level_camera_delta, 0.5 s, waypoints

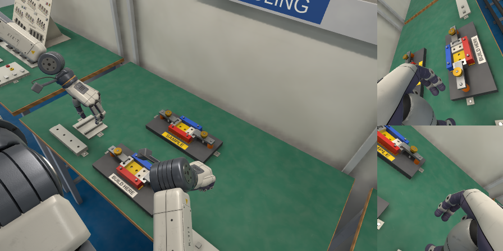R 37 638 390, 0 100 0, 62 0 78, 47, tips 15 16 124, 24 78 125, 6 78 125, -10 40 66, -22 39 60. L -331 655 688, 1 100 0, -94 1 34, 47, tips 15 -16 125, 23 -78 125, 7 -78 125, -10 -40 65, -21 -39 59. Base. Camera 832, 3 70 71, 100 -4 0

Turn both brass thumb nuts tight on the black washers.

R501500500500500500499t500500500i500500500m500500500r500500500l500500500 L463484525500477501501t500501500i500500500m500500500r500500500l500500500
